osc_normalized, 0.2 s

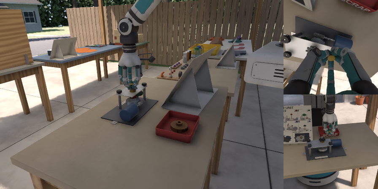R 637 170 150, 0 0 -100, 38 93 0, 16, tips 0 -13 146, 15 -4 146, 11 14 146, -10 14 146, -14 -5 146. Camera 44 775 438, 61 -70 -37, -76 -65 -3

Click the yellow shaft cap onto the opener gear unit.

[0.140, -0.180, 0.062, 0.000, 0.000, 0.000, 0.98, 0.000, 0.000, 0.000, 0.000, 0.000, 0.000, -0.007, -0.003, -0.005, 0.001, -0.005, -0.006, 0.000, 0.000, 0.000]
